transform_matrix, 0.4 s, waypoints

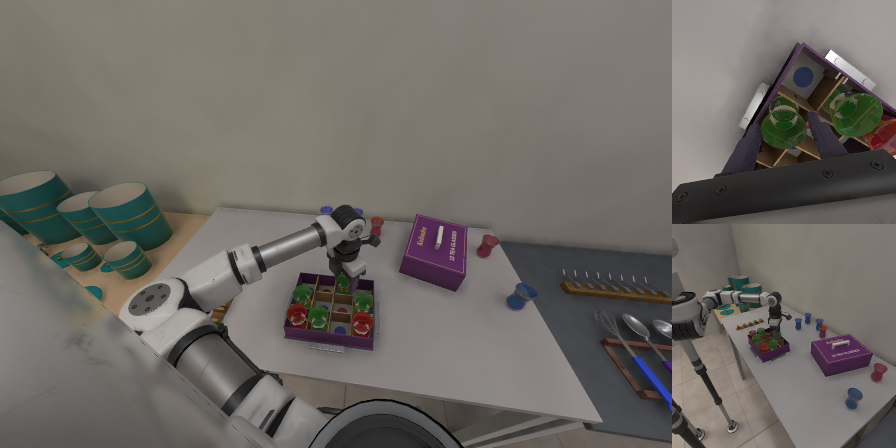R 593 207 81, 0 0 -100, -40 -92 0, 59. Base. Camera 244 41 633, 66 37 -65, 49 -87 0
matrix: 0.916 -0.402 -0.001 0.593 -0.401 -0.916 0.003 0.207 -0.003 -0.003 -1.000 0.081; gripper: 0.059
base: 0.000 0.000 0.000

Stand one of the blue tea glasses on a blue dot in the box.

matrix: 0.916 -0.401 -0.001 0.626 -0.401 -0.916 0.003 0.236 -0.002 -0.002 -1.000 0.122; gripper: 0.072
